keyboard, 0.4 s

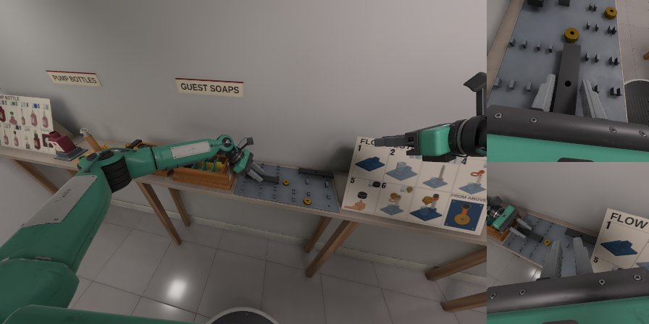R 359 228 349, -29 57 77, 94 0 35, 18. L 74 504 503, 75 64 -18, -24 0 -97, 37. Base. Camera 1351, 0 65 76, 100 0 0

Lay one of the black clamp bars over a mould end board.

L> f1 x37
